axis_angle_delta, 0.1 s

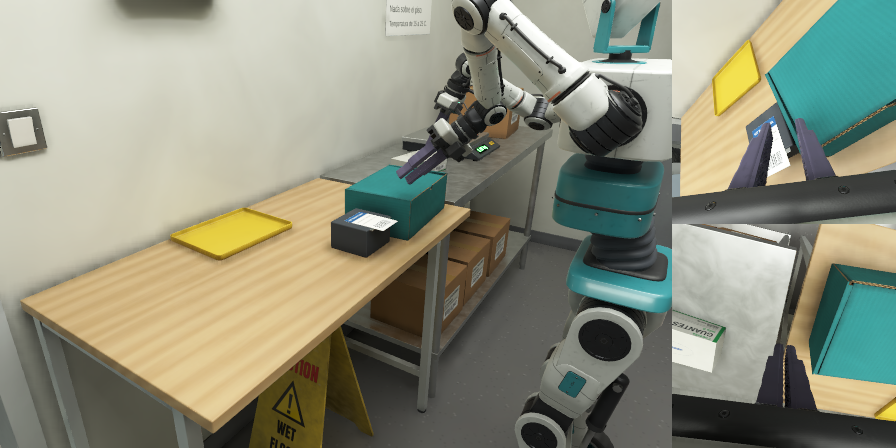R 571 -218 186, 37 2 -93, -6 100 0, 4. L 489 116 173, 68 27 -68, -21 -81 -54, 32. Base. Camera -45 1203 536, 53 -76 -38, -82 -57 -1

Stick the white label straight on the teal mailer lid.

right position: 0.0 0.0 0.0; rotation: 0.06 -1.00 -0.06 0.1; gripper: 0.7
left position: -0.8 2.4 -0.9; rotation: 0.72 -0.46 -0.53 8.6
base: 0.0 0.0 0.0
